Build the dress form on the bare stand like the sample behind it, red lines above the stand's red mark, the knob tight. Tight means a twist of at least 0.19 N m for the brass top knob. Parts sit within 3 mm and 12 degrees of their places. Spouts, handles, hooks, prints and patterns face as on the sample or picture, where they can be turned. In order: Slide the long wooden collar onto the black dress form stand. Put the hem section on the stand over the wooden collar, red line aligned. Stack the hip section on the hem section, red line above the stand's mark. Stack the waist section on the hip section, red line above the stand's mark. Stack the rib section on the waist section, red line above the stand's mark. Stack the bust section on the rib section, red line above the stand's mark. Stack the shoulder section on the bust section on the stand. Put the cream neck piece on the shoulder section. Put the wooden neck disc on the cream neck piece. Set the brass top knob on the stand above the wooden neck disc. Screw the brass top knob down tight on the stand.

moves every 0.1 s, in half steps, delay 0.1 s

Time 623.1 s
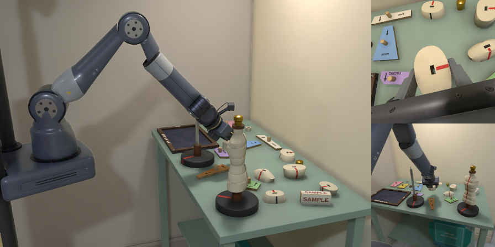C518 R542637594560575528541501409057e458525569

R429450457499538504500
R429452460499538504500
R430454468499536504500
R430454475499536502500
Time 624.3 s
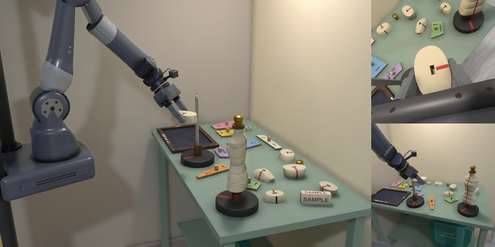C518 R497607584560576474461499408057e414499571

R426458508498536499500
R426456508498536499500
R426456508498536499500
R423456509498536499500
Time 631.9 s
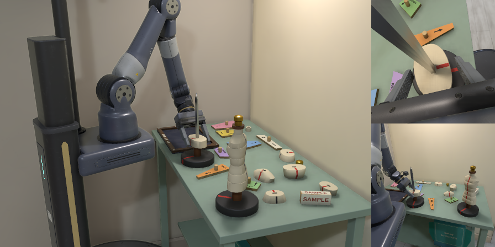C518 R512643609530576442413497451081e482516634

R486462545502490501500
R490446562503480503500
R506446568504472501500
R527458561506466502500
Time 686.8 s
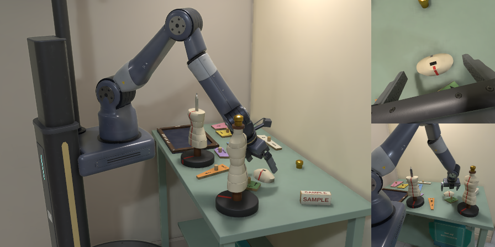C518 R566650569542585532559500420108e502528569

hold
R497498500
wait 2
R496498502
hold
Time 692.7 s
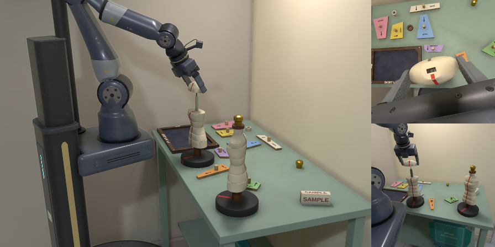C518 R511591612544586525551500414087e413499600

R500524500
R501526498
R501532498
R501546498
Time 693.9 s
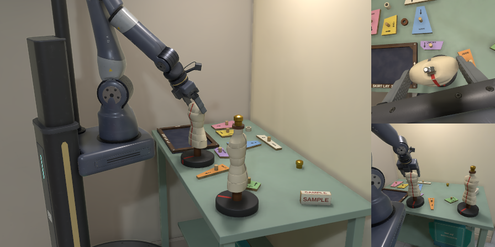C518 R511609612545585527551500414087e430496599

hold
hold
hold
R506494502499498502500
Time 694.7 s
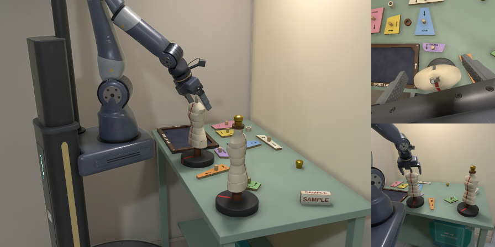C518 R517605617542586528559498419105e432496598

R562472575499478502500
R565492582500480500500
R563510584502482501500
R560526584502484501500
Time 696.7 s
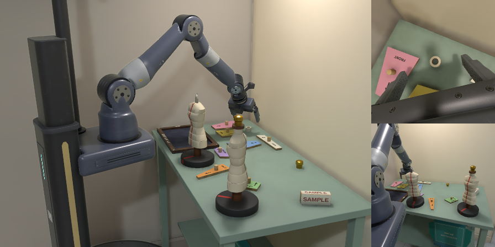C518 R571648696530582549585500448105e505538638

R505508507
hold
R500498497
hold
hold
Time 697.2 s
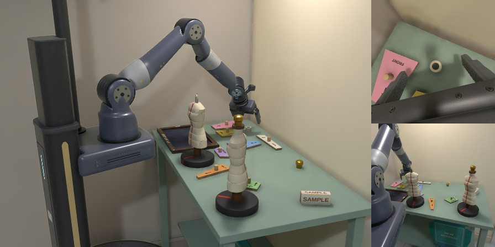C518 R572649697530582549586499448105e505540639

hold
R500498497
R501498496
hold
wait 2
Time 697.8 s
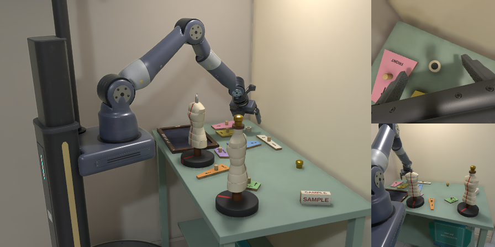C518 R572649697530582549585499448105e505540638

R498498499500500500460
R498498499500500500460
R498498499500500500460
R498498499500500500460
R498498499500500500464
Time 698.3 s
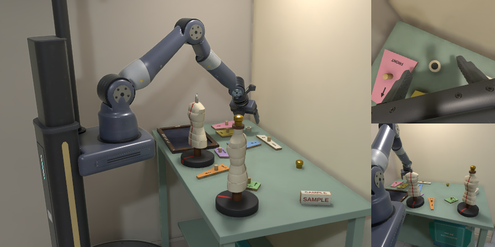C518 R572649697530582549585499448079e505539638

hold
hold
hold
hold
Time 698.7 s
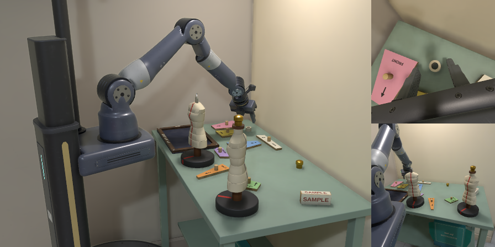C518 R572649697530582549586500448047e505539638

hold
R502508501
R503522505
R505534509
R507540511
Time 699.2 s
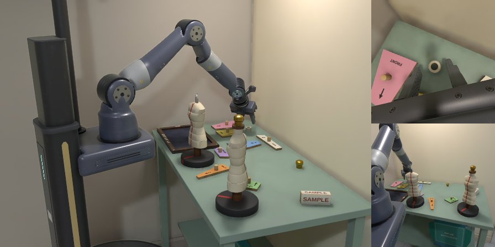C518 R573652698530582549585500448047e507543640

R505538509
R504528508
R502516504
hold
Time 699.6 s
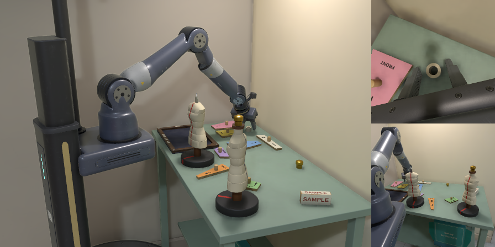C518 R574660700530582549586500448047e509549642

hold
hold
R498498499500500500460
R498498499500500500460
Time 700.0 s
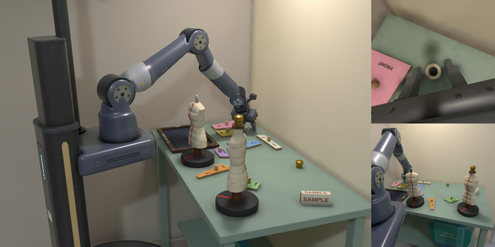C518 R574660700530582549585500448046e509549642

R498498499500500500460
R500498500500500500467
hold
R498498499
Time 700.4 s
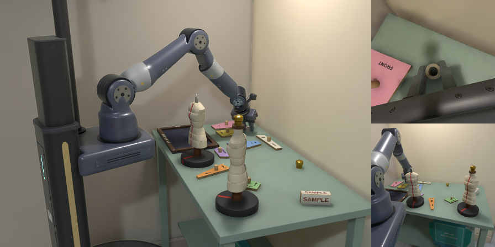C518 R574660700530582549585500448026e509549642

R498486499
R498464499503500500500
R490442487
R478428467500498500500
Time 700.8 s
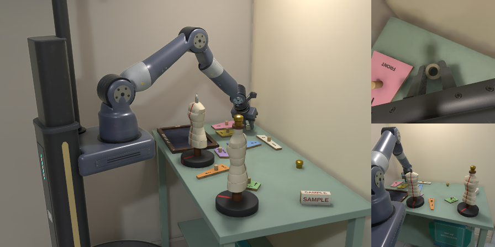C518 R574655700530582549585500448026e507544640

R467426449499498502500
R457428436497498503500
R452434429497498503500
R451436428496498502500
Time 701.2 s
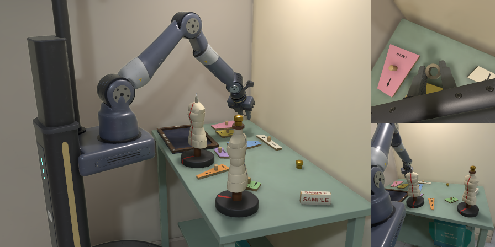C518 R566640689529582549586500449026e499527631

R449438427
R449440427499496502500
R449442427
R449442427
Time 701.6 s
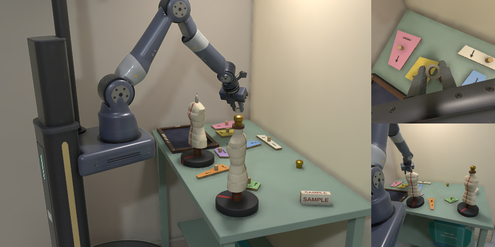C518 R555627673527583548587500451026e488513620

R449442427499498502500
R449442427
R448442425500498500500
R448442425501498498500
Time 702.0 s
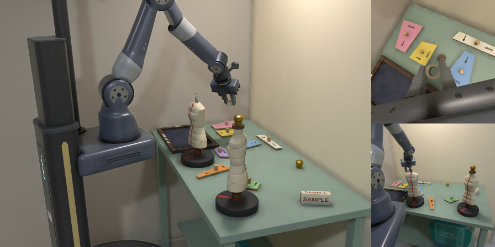C518 R544614657527583549588500452026e473503609

R448444425
R446444424
R445444426503500500500
R445446426
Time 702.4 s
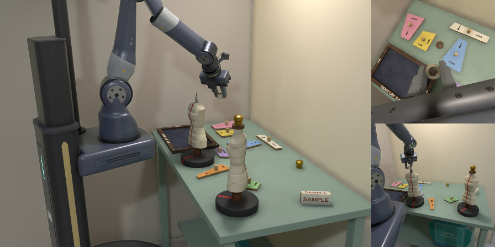C518 R533603641527582550588500452026e454497601

R446448424501500498500
R444450423
R443456424500502500500
R445466426499504502500
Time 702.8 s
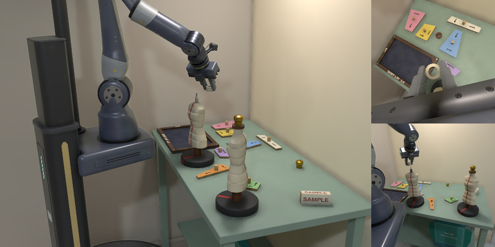C518 R521592625528581551588500452026e433496599

R453478435499504502500
R464490452
R480498471499502502500
R493500486
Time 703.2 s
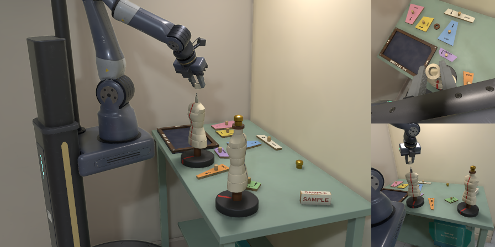C518 R511588613529581550586500450026e425497602

hold
hold
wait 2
R502502501
hold
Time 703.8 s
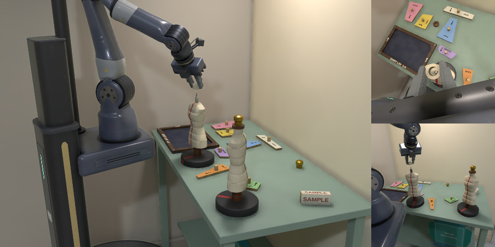C518 R511588613529582550586500449026e425497602

hold
hold
R501512498
R501524498
R501528498
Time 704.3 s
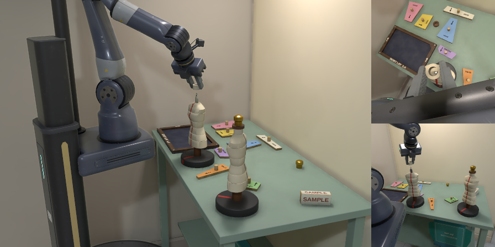C518 R511590613529582550586500449026e427497602

R500528500497500500500
R500532500
R500536500
R500536500
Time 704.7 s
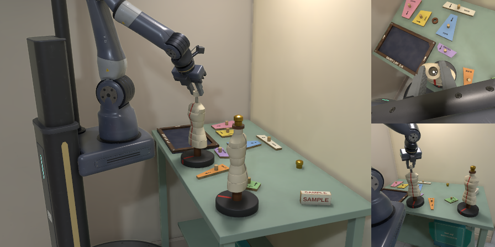C518 R511597613529582549586500449026e432496600

R500528500
R500516500
hold
hold
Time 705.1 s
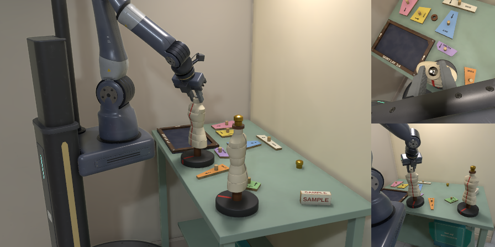C518 R511601613529582549586500449026e435496600

R500502500500500500530
hold
hold
hold
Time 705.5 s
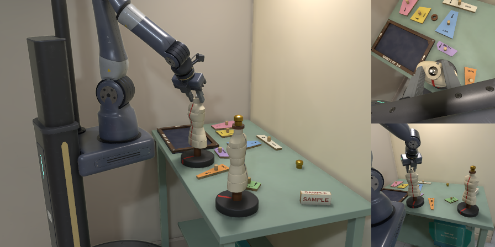C518 R511601613529582549586500449043e435496600

hold
hold
R502498501
R505496507
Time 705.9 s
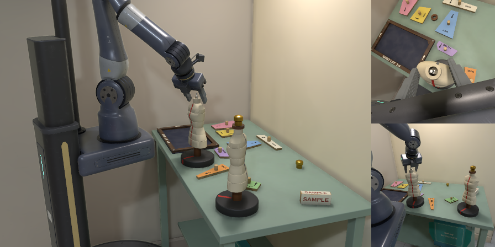C518 R511601613529582549586500449056e435496600

R516490524500498500500
R533480554501496498500
R548484576501494498500
R558496584501494498500
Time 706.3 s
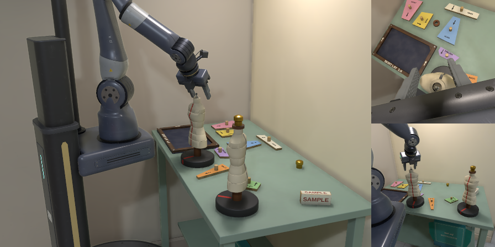C518 R518598623528582550587499452056e438496599

R561514579
R561532574503498500500
R558550568
R553562562
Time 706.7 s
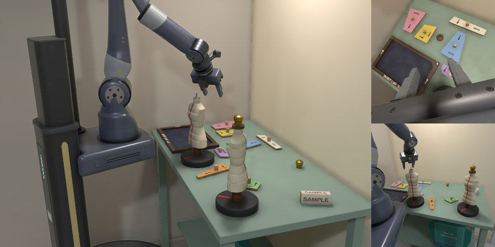C518 R530605640527582551589500454056e456498601

R552570556500502500500
R550574552
R548578552502504501500
R547578550
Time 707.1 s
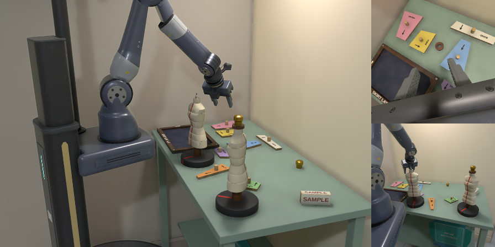C518 R541620652527582551588500452056e477505609

R546580548501504498500
R543580546500504497500
R540580543498504499500
R536580541500504500500
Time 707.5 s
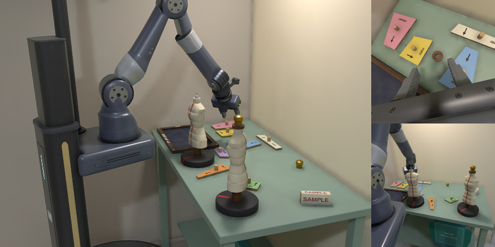C518 R551638662529582550587500450056e494517618

R527566530500504500500
R517550520
R508530512500502500500
hold
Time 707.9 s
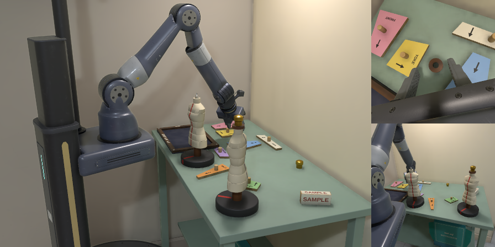C518 R555649668530582549586500448056e502527624

hold
hold
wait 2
R497498497
hold
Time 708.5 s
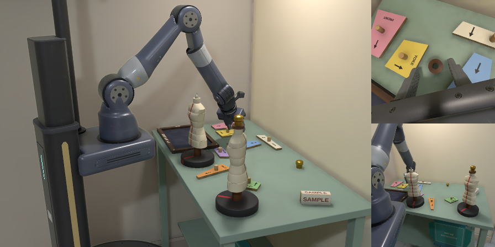C518 R555649668530582549585500448056e502527624

hold
hold
R502514501
R505530507
R507538511
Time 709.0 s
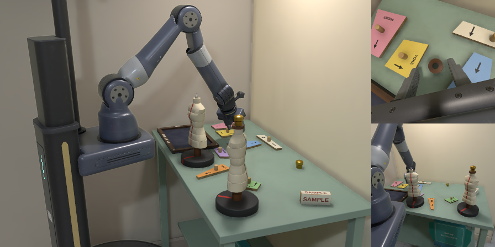C518 R555651668530582549585500448056e504529625

R505540512
R505534509
R505524507
R500510503
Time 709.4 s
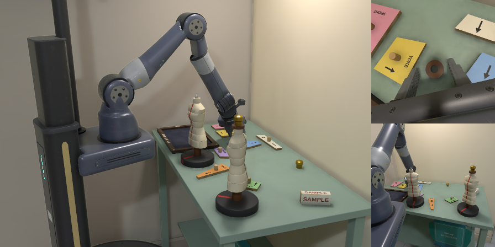C518 R557659671530582549585500448056e508536628

hold
R498498499
hold
R500498500500500500460
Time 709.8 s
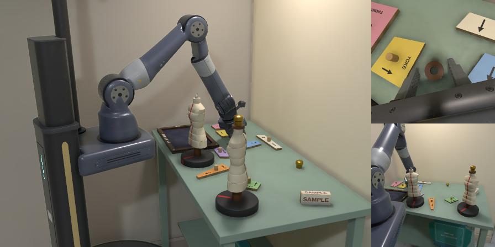C518 R557660671530582549585500448056e508536628

R498498499500500500460
R498498499500500500460
R498498499500500500460
hold
